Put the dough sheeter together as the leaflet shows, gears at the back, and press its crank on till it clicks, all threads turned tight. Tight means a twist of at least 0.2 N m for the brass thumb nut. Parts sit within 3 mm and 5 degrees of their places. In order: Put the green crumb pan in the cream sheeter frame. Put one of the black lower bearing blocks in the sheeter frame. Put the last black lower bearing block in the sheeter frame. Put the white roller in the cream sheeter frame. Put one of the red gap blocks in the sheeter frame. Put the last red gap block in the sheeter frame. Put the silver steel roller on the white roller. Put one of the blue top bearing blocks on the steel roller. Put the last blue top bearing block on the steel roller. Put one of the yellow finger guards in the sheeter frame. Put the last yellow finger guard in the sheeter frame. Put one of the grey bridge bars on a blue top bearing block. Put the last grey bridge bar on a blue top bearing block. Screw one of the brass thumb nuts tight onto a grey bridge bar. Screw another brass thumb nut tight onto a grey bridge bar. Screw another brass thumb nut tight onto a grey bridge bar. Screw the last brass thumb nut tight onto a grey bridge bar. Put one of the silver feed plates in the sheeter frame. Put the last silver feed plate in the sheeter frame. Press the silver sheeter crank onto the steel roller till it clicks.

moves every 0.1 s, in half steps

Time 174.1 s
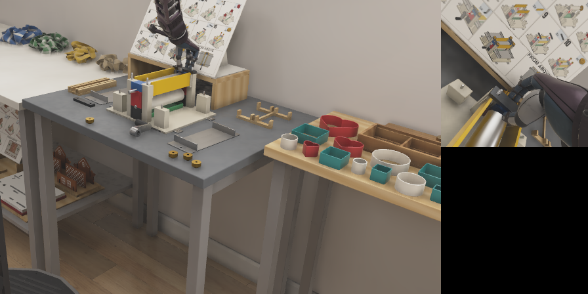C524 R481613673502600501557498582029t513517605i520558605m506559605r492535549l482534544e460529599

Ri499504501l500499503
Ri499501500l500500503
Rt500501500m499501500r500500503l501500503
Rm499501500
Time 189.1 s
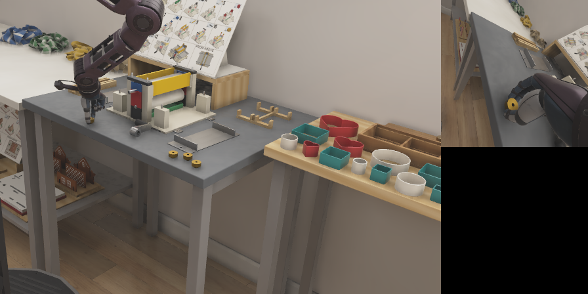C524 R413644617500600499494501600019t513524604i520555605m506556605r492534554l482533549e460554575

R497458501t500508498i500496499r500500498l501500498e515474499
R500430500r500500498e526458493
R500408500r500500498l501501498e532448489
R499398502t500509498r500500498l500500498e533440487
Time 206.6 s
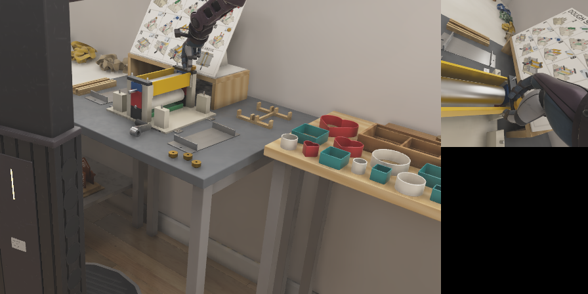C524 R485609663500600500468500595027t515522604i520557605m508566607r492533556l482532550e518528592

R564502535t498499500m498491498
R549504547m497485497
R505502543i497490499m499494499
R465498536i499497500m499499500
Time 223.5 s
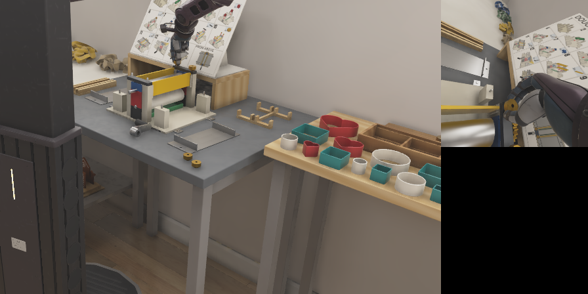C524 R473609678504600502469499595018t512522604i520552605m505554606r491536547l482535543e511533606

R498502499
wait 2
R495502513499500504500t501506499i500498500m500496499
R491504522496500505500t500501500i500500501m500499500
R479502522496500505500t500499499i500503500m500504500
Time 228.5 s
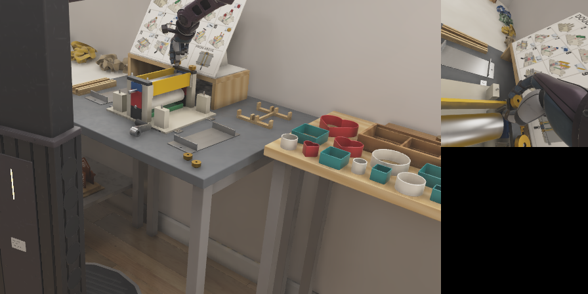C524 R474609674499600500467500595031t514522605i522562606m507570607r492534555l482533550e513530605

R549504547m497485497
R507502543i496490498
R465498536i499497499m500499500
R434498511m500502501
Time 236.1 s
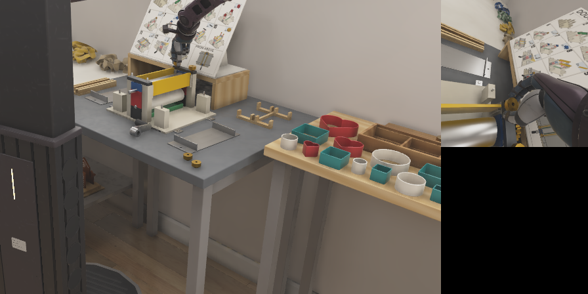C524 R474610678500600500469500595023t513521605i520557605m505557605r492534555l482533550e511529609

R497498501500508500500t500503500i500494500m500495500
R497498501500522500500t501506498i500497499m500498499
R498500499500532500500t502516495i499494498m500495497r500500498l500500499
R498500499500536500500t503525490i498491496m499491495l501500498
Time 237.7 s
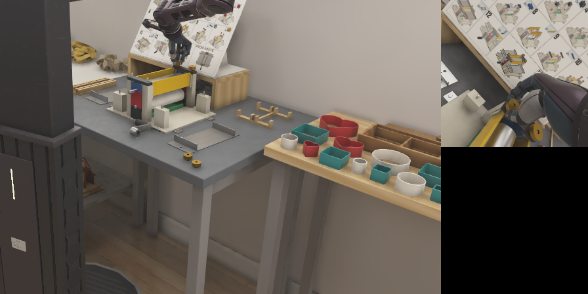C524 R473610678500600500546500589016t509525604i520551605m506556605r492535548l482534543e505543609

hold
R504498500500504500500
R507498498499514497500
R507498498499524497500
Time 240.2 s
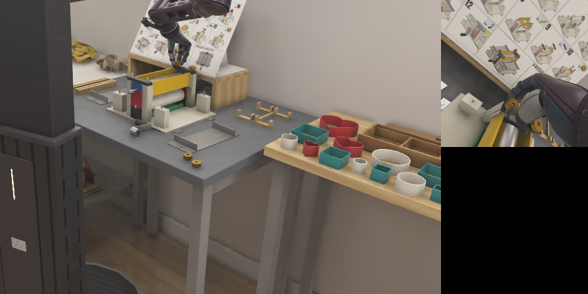C524 R474610678500600500564500577019t511523604i521553605m505556605r491536547l482535542e503545612

R507498498t500497500i500504500m500504500
Rt501492500i500509500m500509500r500500501l500500501
Rt501492500i499509500m500506500r500499503l500499503
Rr501497504l501498505
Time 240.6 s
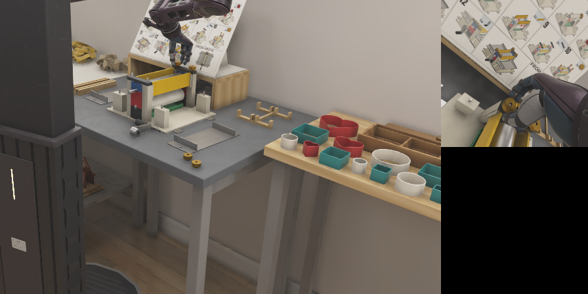C524 R475610678500600500564500577035t512515604i521562605m505563605r491536549l481534544e503545612

Rt501498500i499502500m501501500r500499504l500499503
hold
Rt500501500r500500502l501499502
Rl501499503
Rr500500502
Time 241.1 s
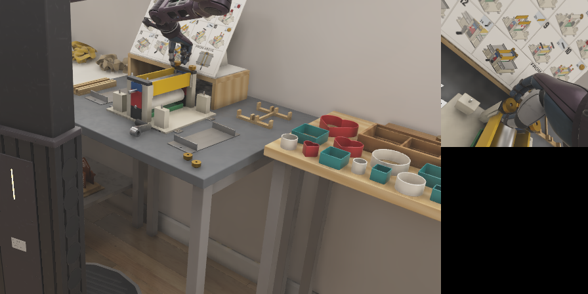C524 R475610678500600500564500576036t513515604i520563605m506563605r492534552l482533548e503545612

Rr500500502
Rl500500501
Rr500500502
R498496499
R498484499e504484506
R496470500e508466512
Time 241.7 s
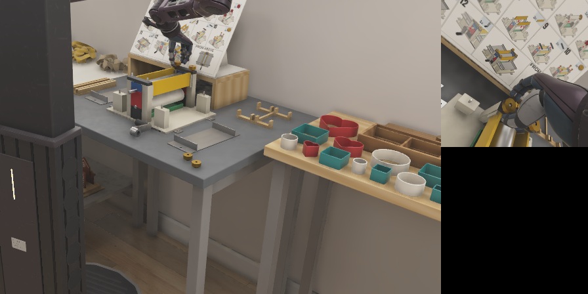C524 R475609678500600500564500576036t513515604i520563605m506563605r492534555l482532550e503543612

R496462500e509458514
R498462499e510460512
R498476499e506476507
R498490499e501492503
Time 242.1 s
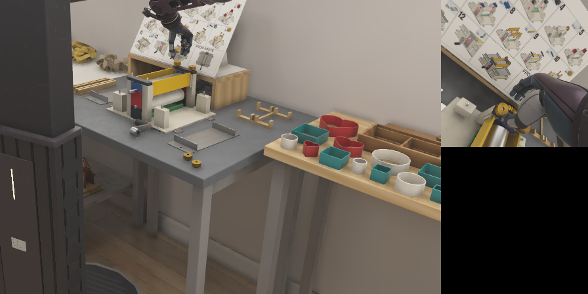C524 R475602678500600500564500576036t513515604i520563605m506564605r492534555l482532550e505536614

Re499496502
hold
hold
B499501497
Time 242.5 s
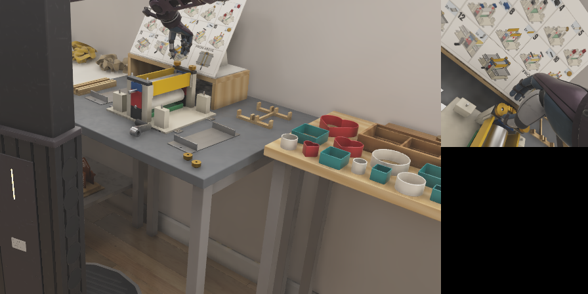C524 R475602678500600500564500576036t513515604i520563605m506564605r492534555l482532550e505535615

B496503488
B490507475
B485510462
B481514450
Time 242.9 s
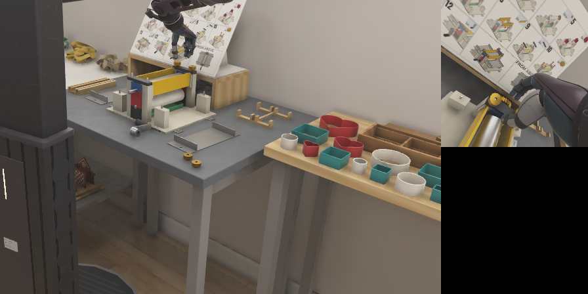C524 R479602670500600499570500572036t513515604i520563605m506564605r492534555l482532550e504535604

B478517440
B475519433
B474520429
B474521428
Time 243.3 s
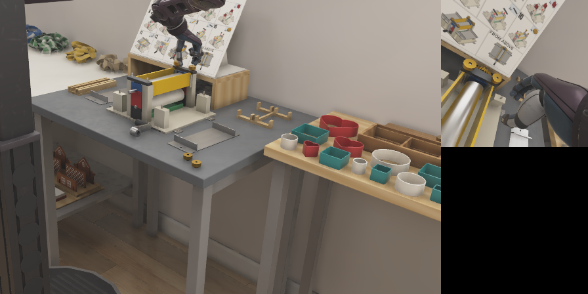C524 R485602646500600500583500556036t513515604i520563605m506564605r492534555l482532550e497535577

B474520430
B475518434
B478517441
B482514450
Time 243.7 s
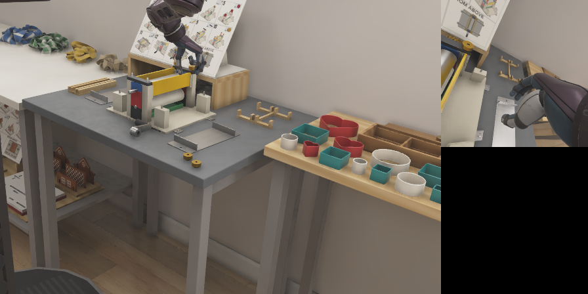C524 R487602621500600500592500539036t513515604i520563605m506564605r492534555l482532550e485535551

B486510462
B491506476
B496503490
hold
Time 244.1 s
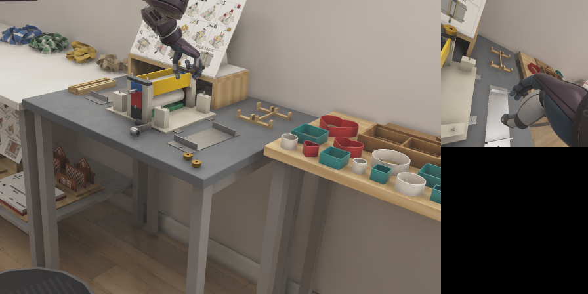C524 R486601611500600500595500531036t513515604i520563605m506564605r492534555l482532550e479535541

hold
hold
hold
hold
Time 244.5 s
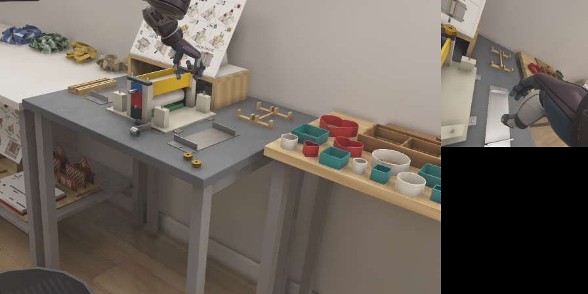C524 R487602611500600500595500531036t513515604i520563605m506564605r492534555l482532550e479535541

R499504487500492500500
R504512472500484500500
R508520452500474500500
R511524438500468500500
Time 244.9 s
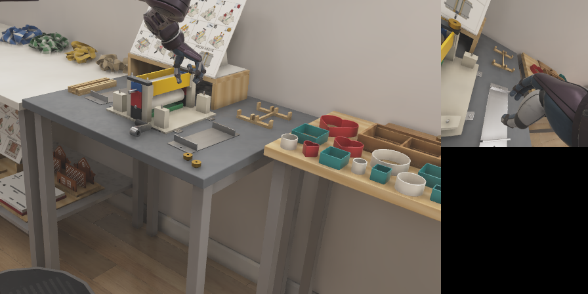C524 R488604606500600499591500541036t513515604i520563605m506564605r492534555l482532550e479535534

R512526430500462500500
R512528430500462500500
R513530428500462500500e489482423
R512528430502462501500e488478431
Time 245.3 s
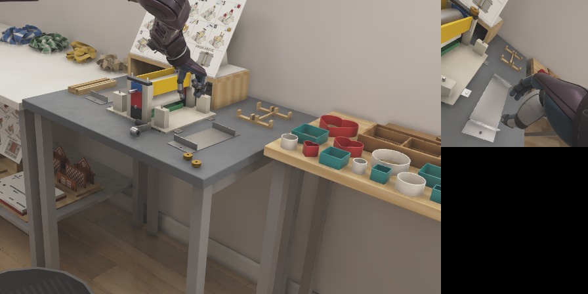C524 R491610591500600499577500564036t513515604i520563605m506564605r492534555l482532550e478533517

R514528430502462501500
R514528430500462500500
R512528430500462500500
R514528430500462500500
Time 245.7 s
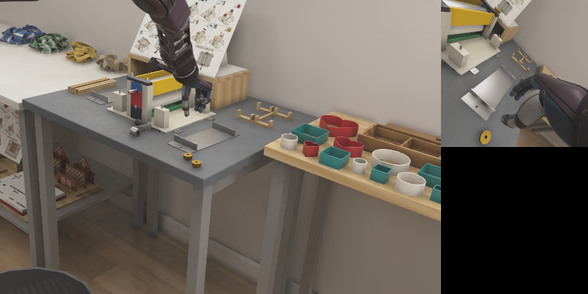C524 R494617576500600500556500583036t513515604i520563605m506564605r492534555l482532550e475529506

R514530430500462500500
R513532432500462500500
R513542434500462500500
R512554440500468500500
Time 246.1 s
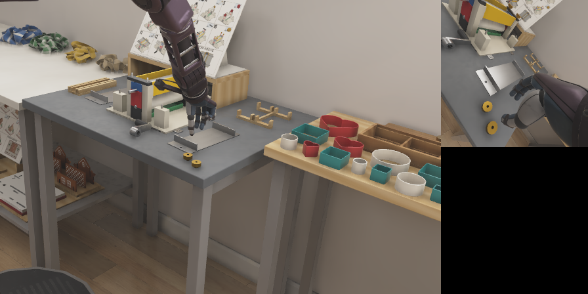C524 R497624561500600500531500595036t513515604i520563605m506564605r492534555l482532550e474527503

R506556462500478500500
R499546485
R497528497500498500500
hold
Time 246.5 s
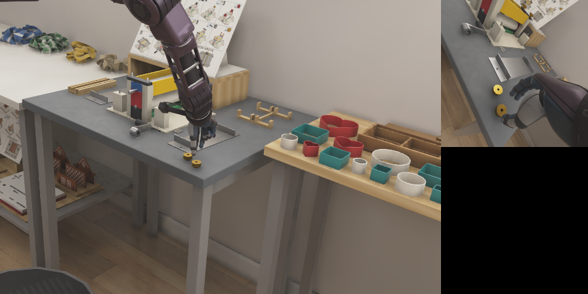C524 R498634556500600500521500598036t513515604i520563605m506564605r492534555l482532550e474534505

hold
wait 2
R499498502
R500498504
hold
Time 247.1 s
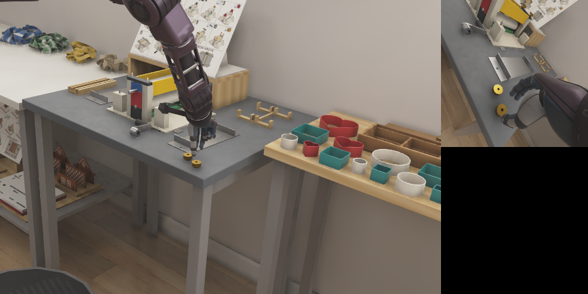C524 R499634556500600500521500598036t513515604i520563605m506564605r492534555l482532550e474534506

hold
hold
R498520499
R498540499
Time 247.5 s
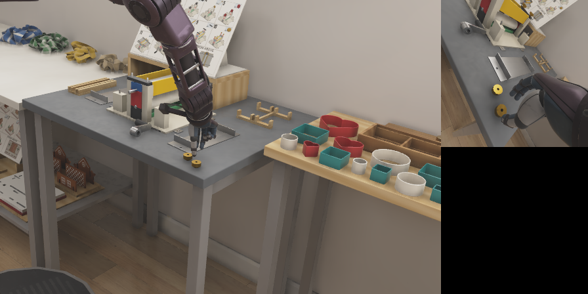C524 R499635556500600500521500598036t513515604i520563605m506564605r492534555l482532550e473535506

R497548501
R499542502
R498526499
hold
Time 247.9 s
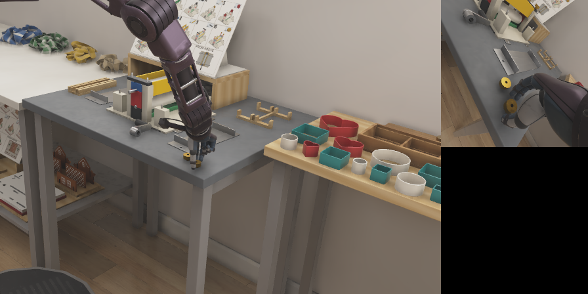C524 R499644556500600500521500598036t513515604i520563605m506564605r492534555l482532550e472543510

hold
R499498502
hold
Rt500505500i500495500m500495500
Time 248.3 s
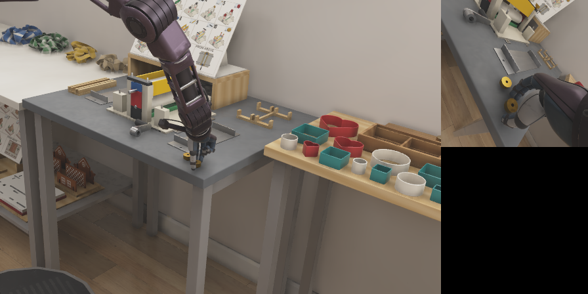C524 R499644556500600500521500598036t513515604i520563605m506564605r492534555l482532550e472543510

hold
Rt500505500i500495500m500495500
Rt500504500i500495500m500495500
Rt500504500i500495500m500495500
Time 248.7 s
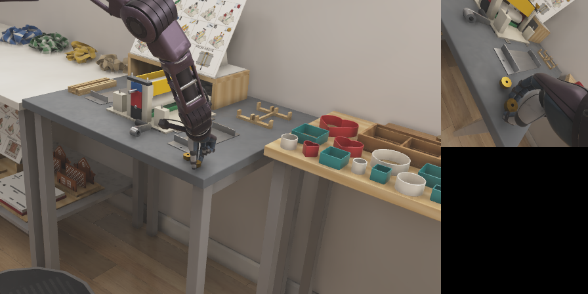C524 R499644556500600500521500598025t513520605i520557605m506558605r492534555l482532550e472543510

Rt500504500i500495500m500495500
Rt500502500i500495500m500499500
Rt500503499i500499499m500499499
Rt501508498i499497499m500497499r500500499l500500499
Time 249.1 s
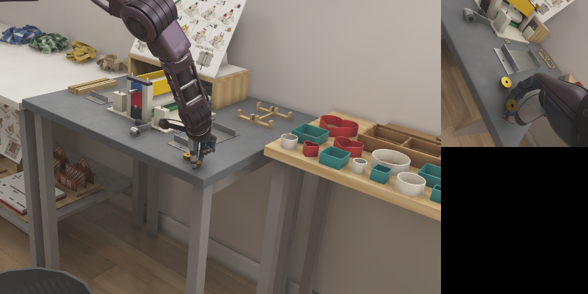C524 R499644556500600500521500598021t513521605i520554606m506555605r492534555l482532550e472543510

Rt501512497i499496498m499495498r500500497l501500498
R497488501t501509498i499496499m499496499
R497468503i499495499m500495498l501501498
R490446515500496500500r500500498l501500498
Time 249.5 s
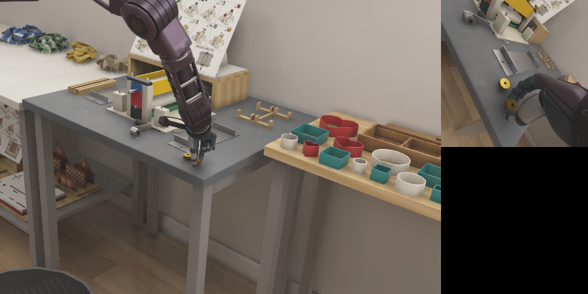C524 R499641556500600500521500598020t513523604i520555605m505555605r492534553l483533548e472540509

R476430536499492502500r500500498
R462428558499488502500t500509498r500500498l500500498
R452440576500484500500t500510498r500500498l500500498
R446450584500482500500t501511497i499494498m499495498r500500498
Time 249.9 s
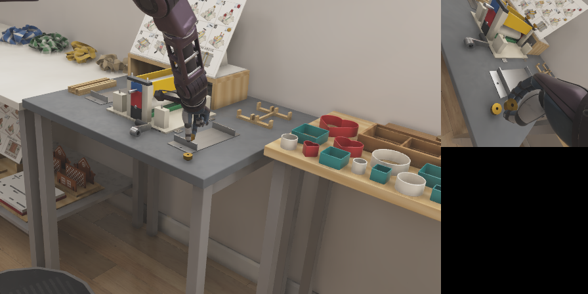C524 R492628567500600500513500599019t512522604i520554605m506555605r492534551l483533546e476529509

R445454588500480500500t501512497r500500498l500501498
R445454588499480502500r500501498
R445452588499482502500
R445454586500482500500l500501499
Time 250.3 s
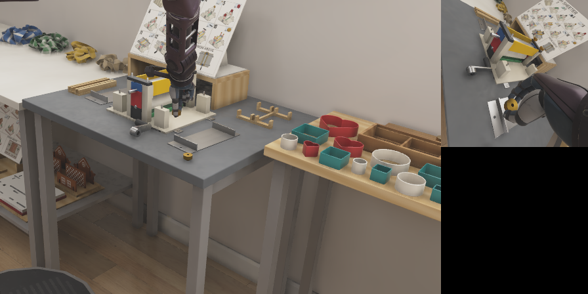C524 R481618585500600500499500600019t512523604i519554605m505554605r492535548l482534544e481522521

R445454588500482500500
R445454588500480500500r500501499
R445454586502480501500
R444454585502482501500
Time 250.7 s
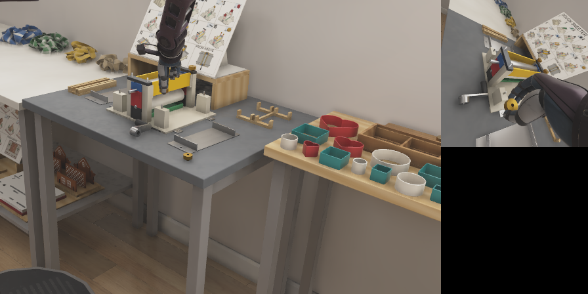C524 R470608603500600500485500599019t512523604i519554605m505554605r492536547l482535543e483514538

R444454585500482500500
R445462586500482500500
R445476586500482500500
R456500564500486500500
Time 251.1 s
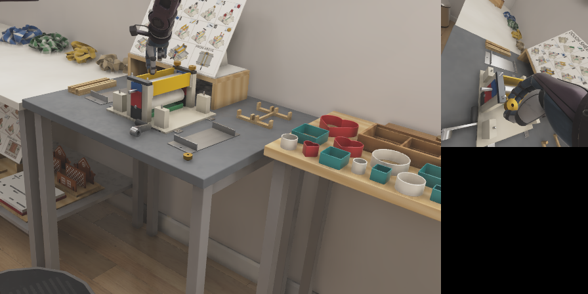C524 R459601621500600500473500596019t512523604i519554605m505554605r492536547l482535543e479507558

R476522536502492501500
R491528512
R496516500
R496504499500500500500
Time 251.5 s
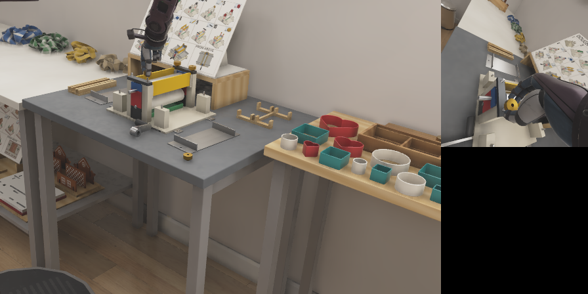C524 R456605626500600500469499595019t512523604i519554605m505554605r492536547l482535543e478512563

hold
hold
hold
hold
